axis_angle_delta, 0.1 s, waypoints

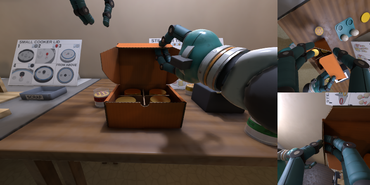R 494 -53 195, 90 36 23, 25 1 -97, 0, tips 0 -8 145, 12 6 146, -12 6 146. L 530 128 270, 11 0 -99, 85 -51 10, 42, tips 0 30 145, 12 -29 146, -12 -29 147. Base. Head 2 21. Camera 201 3 177, 93 3 -36, 3 -100 0

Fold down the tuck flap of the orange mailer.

right position: 0.0 -0.1 2.5; rotation: -0.04 1.00 -0.02 27.4; gripper: 0.5; thumb: 0.0 -0.5 0.0; index: 0.0 0.5 0.0; middle: 0.0 0.4 0.0
left position: 0.0 0.0 0.1; gripper: 4.3; thumb: 0.0 0.0 0.0; index: 0.0 0.0 0.0; middle: 0.0 0.0 0.0
base: 0.0 0.0 0.0
head: 0.6 -0.1
